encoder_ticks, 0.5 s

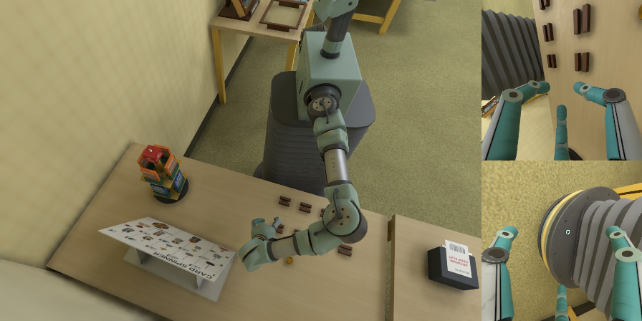R joints -20 35 -55 43 -56 33 36, -78 -313 407, -12 48 -87, 42 82 39, 142, tips 0 -82 147, 71 41 147, -71 41 147. L joints 67 97 -100 89 -81 102 45, 193 498 869, -26 -65 -72, -24 76 -60, 43, tips 0 30 146, 26 -15 147, -26 -15 147. Torso joints 366. Base. Camera 270 813 1820, 5 -53 -85, -100 -7 -1
1821,2452,1419,2538,1407,2425,2459,142,0,-82,147,71,41,147,-71,41,147,2809,3147,906,3059,1127,3206,2557,43,0,30,146,26,-15,147,-26,-15,147,366,0,0,2048

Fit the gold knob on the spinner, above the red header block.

1821,2452,1419,2538,1407,2425,2459,142,0,-82,147,71,41,147,-71,41,147,2746,3144,925,2909,1075,3330,2897,44,0,30,147,26,-15,147,-26,-15,147,366,0,0,2048
